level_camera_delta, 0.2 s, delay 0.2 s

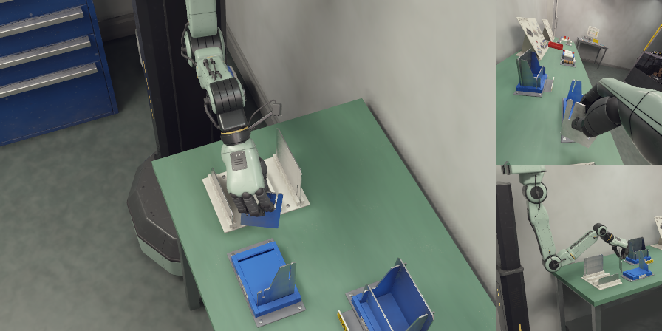R 51 1283 807, 33 94 -9, -5 -8 -100, 0, tips 20 48 149, 28 65 150, 6 64 150, -15 58 145. Camera 1442, 1 82 58, 100 -1 0

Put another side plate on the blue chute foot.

R497501464499466504500t503519493i499489496m500491495r500499500
